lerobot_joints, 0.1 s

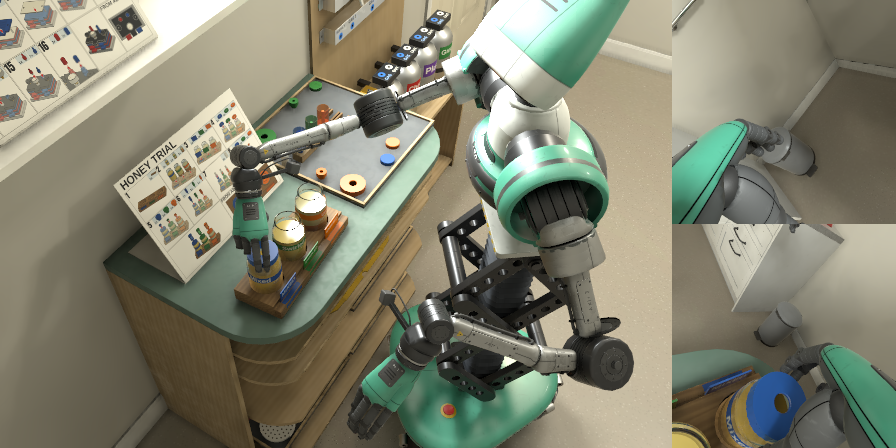R joints 68 -4 -42 37 -110 80 112, 577 57 947, 0 0 -100, -7 100 0, 80, tips 15 -1 125, 24 95 125, 6 94 125, -10 40 66, -21 39 59. L joints -24 40 34 133 29 -87 38, 351 455 969, -1 1 -100, -82 -57 0, 96, tips 15 12 123, 21 -106 124, 4 -106 125, -12 -107 122, -28 -104 102. Torso joints 319. Base. Camera 448 1001 2083, -3 -67 -74, -100 5 -1
{"right_j1.pos": 68.3, "right_j2.pos": -3.7, "right_j3.pos": -42.2, "right_j4.pos": 37.3, "right_j5.pos": -109.7, "right_j6.pos": 80.0, "right_j7.pos": 111.7, "right_grip.pos": 84, "right_thumb_x.pos": 14.9, "right_thumb_y.pos": -0.9, "right_thumb_z.pos": 124.6, "right_index_x.pos": 23.7, "right_index_y.pos": 94.8, "right_index_z.pos": 125.3, "right_middle_x.pos": 6.0, "right_middle_y.pos": 94.2, "right_middle_z.pos": 125.5, "right_ring_x.pos": -9.9, "right_ring_y.pos": 40.0, "right_ring_z.pos": 66.1, "right_little_x.pos": -21.3, "right_little_y.pos": 38.8, "right_little_z.pos": 59.2, "left_j1.pos": -23.6, "left_j2.pos": 40.4, "left_j3.pos": 34.1, "left_j4.pos": 132.7, "left_j5.pos": 29.1, "left_j6.pos": -86.9, "left_j7.pos": 37.6, "left_grip.pos": 100, "left_thumb_x.pos": 15.1, "left_thumb_y.pos": 12.0, "left_thumb_z.pos": 123.1, "left_index_x.pos": 21.1, "left_index_y.pos": -105.7, "left_index_z.pos": 124.2, "left_middle_x.pos": 4.0, "left_middle_y.pos": -106.2, "left_middle_z.pos": 125.3, "left_ring_x.pos": -12.5, "left_ring_y.pos": -106.9, "left_ring_z.pos": 121.5, "left_little_x.pos": -28.1, "left_little_y.pos": -104.4, "left_little_z.pos": 102.2, "t1.pos": 318.5, "forward.pos": 0.0, "left.pos": 0.0, "turn_left.pos": 0.0}

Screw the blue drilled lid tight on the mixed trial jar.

{"right_j1.pos": 68.6, "right_j2.pos": -3.3, "right_j3.pos": -43.4, "right_j4.pos": 37.4, "right_j5.pos": -108.6, "right_j6.pos": 79.7, "right_j7.pos": 111.9, "right_grip.pos": 84, "right_thumb_x.pos": 15.4, "right_thumb_y.pos": -1.0, "right_thumb_z.pos": 124.6, "right_index_x.pos": 23.8, "right_index_y.pos": 95.5, "right_index_z.pos": 125.3, "right_middle_x.pos": 6.0, "right_middle_y.pos": 94.3, "right_middle_z.pos": 125.5, "right_ring_x.pos": -9.9, "right_ring_y.pos": 39.9, "right_ring_z.pos": 65.7, "right_little_x.pos": -21.2, "right_little_y.pos": 38.8, "right_little_z.pos": 58.5, "left_j1.pos": -23.6, "left_j2.pos": 40.4, "left_j3.pos": 34.2, "left_j4.pos": 132.8, "left_j5.pos": 29.2, "left_j6.pos": -86.9, "left_j7.pos": 37.5, "left_grip.pos": 100, "left_thumb_x.pos": 15.1, "left_thumb_y.pos": 12.0, "left_thumb_z.pos": 123.1, "left_index_x.pos": 21.1, "left_index_y.pos": -105.7, "left_index_z.pos": 124.2, "left_middle_x.pos": 4.0, "left_middle_y.pos": -106.2, "left_middle_z.pos": 125.3, "left_ring_x.pos": -12.5, "left_ring_y.pos": -106.9, "left_ring_z.pos": 121.5, "left_little_x.pos": -28.1, "left_little_y.pos": -104.4, "left_little_z.pos": 102.2, "t1.pos": 318.1, "forward.pos": 0.1, "left.pos": 0.0, "turn_left.pos": 0.0}
